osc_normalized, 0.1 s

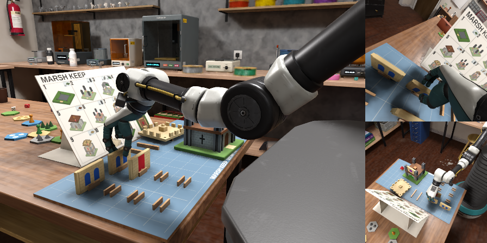R 662 -239 65, 0 0 -100, 98 17 0, 25, tips 15 27 125, 24 67 126, 7 67 125, -10 40 66, -21 40 59. Base. Camera 88 248 357, 57 -78 -27, -81 -59 0

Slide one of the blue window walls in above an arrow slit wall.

[0.001, -0.001, -0.005, 0.000, 0.000, 0.000, 0.49, 0.000, 0.000, 0.000, 0.000, 0.000, 0.000, 0.000, 0.000, 0.000, 0.000, 0.000, 0.000, 0.000, 0.000, 0.000, 0.000, 0.000, 0.000]
